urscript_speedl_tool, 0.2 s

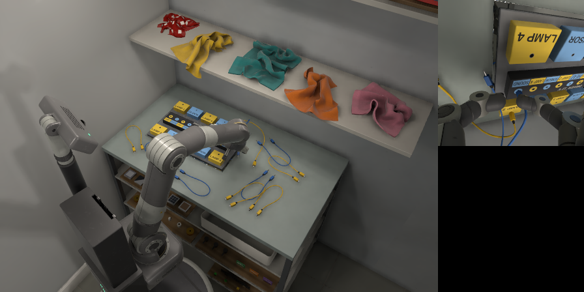R 62 1306 1187, -5 85 52, -87 -29 39, 15, tips 0 -20 158, 30 125 157, 0 18 160, -30 123 158. Base. Camera 1381, 0 74 67, 100 0 0

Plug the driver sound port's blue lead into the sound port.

speedl(in_tool([-0.048, -0.085, 0.029, -0.82, 0.24, -0.66]), a=5)
rq_move(230)
set_thumb([0.000, 0.000, 0.000])
set_index([0.000, 0.000, 0.000])
set_middle([0.000, 0.000, 0.000])
set_ring([0.000, 0.000, 0.000])
set_base([0.000, 0.000, 0.00])
